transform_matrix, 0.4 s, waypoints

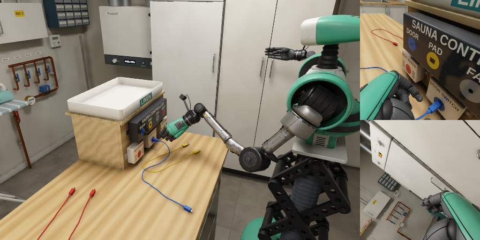R 311 -505 1282, 85 53 -2, 53 -85 -2, 96, tips 15 -12 123, 21 106 124, 4 106 125, -13 107 122, -28 104 102. L 629 221 962, 66 -12 -74, -18 -98 0, 18, tips 15 -23 124, 15 -70 126, 7 -43 69, -10 -41 61, -22 -40 55. Base. Camera 60 1112 1540, 43 -80 -43, -88 -48 1
right matrix: 0.024 0.533 0.846 0.311 -0.006 -0.846 0.533 -0.505 1.000 -0.018 -0.018 1.282; gripper: 0.096; thumb: 0.015 -0.012 0.123; index: 0.021 0.106 0.124; middle: 0.004 0.106 0.125; ring: -0.013 0.107 0.122; little: -0.028 0.104 0.102
left matrix: 0.730 -0.177 0.661 0.629 -0.130 -0.984 -0.120 0.221 0.671 0.001 -0.741 0.962; gripper: 0.018; thumb: 0.015 -0.023 0.124; index: 0.015 -0.070 0.126; middle: 0.007 -0.043 0.069; ring: -0.010 -0.041 0.061; little: -0.022 -0.040 0.055
base: 0.000 0.000 0.000

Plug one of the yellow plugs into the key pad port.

right matrix: 0.025 0.532 0.846 0.311 -0.006 -0.847 0.532 -0.506 1.000 -0.019 -0.018 1.282
left matrix: 0.586 -0.611 0.532 0.604 -0.452 -0.791 -0.411 0.229 0.672 0.000 -0.740 0.978; gripper: 0.019; index: 0.015 -0.071 0.126; middle: 0.007 -0.044 0.073; ring: -0.010 -0.040 0.066; little: -0.021 -0.039 0.060
